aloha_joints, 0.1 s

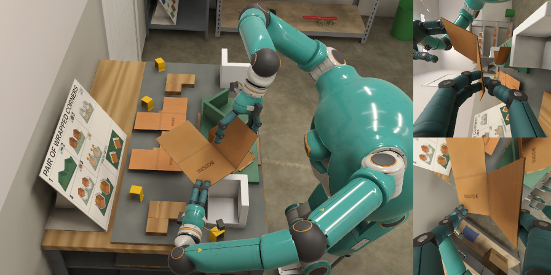R joints 145 39 -76 91 -73 89 62, 453 75 340, 30 13 -95, -86 -39 -33, 86, tips 0 -51 146, 12 51 147, -12 52 147. L joints 107 63 -104 59 20 95 68, 543 152 229, -35 -94 0, 0 0 -100, 0, tips 0 7 145, 12 -7 146, -12 -5 145. Torso joints 407. Base. Camera 687 930 1228, -13 -69 -71, -99 15 4
[1.865, 1.091, -1.807, 1.029, 0.343, 1.666, 1.189, 0.00, 0.000, 0.007, 0.145, 0.012, -0.007, 0.146, -0.012, -0.005, 0.145, 2.531, 0.687, -1.323, 1.588, -1.268, 1.546, 1.075, 0.68, 0.000, -0.051, 0.146, 0.012, 0.051, 0.147, -0.012, 0.052, 0.147, 0.407, 0.000, 0.000, 0.000]

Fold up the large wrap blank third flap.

[1.867, 1.093, -1.807, 1.033, 0.341, 1.664, 1.186, 0.00, 0.000, -0.022, 0.126, 0.012, 0.018, 0.132, -0.012, 0.017, 0.133, 2.521, 0.556, -1.341, 1.278, -1.235, 1.631, 0.892, 0.67, 0.000, -0.051, 0.146, 0.012, 0.050, 0.147, -0.012, 0.050, 0.147, 0.407, 0.000, 0.000, 0.000]
